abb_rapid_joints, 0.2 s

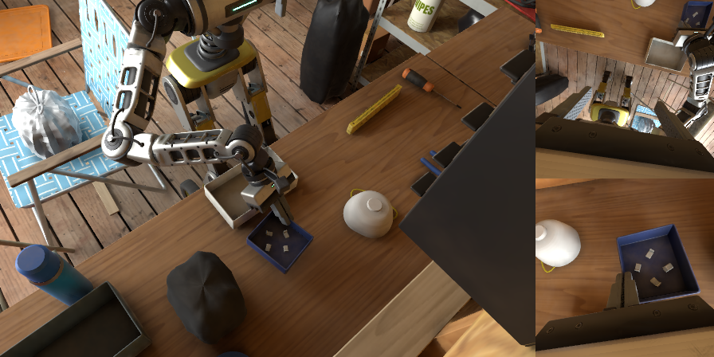R joints 55 46 -45 102 50 -79 29, 572 -229 959, 59 12 -80, 20 -98 0, 2. L joints 151 -1 -107 59 151 -108 61, 341 -30 1297, 0 0 -100, 0 -100 0, 110. Torso joints 390. Camera 806 -531 1733, -37 37 -85, 63 78 6
T_ROB_R: MoveAbsJ [54.7,45.5,-45.2,101.8,50.2,-78.6,29.4], vmax, fine, tool0;
T_ROB_R: g_MoveTo 2.2;
T_ROB_L: MoveAbsJ [150.6,-0.7,-107.0,59.5,150.7,-108.0,60.8], vmax, fine, tool0;
T_ROB_L: g_MoveTo 110.0;
Set_torso [389.8];

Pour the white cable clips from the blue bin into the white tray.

T_ROB_R: MoveAbsJ [55.9,50.3,-41.7,106.8,59.4,-80.6,22.5], vmax, fine, tool0;
T_ROB_R: g_MoveTo 0.0;
